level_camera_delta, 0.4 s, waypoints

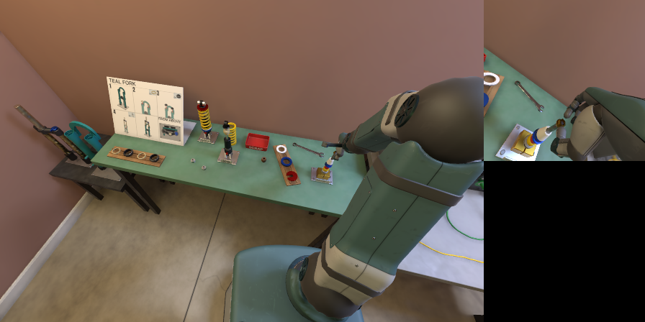R 390 620 504, 4 100 5, 42 -6 91, 11, tips 17 28 106, 17 65 108, 6 44 73. Base. Camera 798, 0 80 60, 100 0 0

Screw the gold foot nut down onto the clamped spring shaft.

R498491501474451475501t500500500i500500500m500500501 B500500500
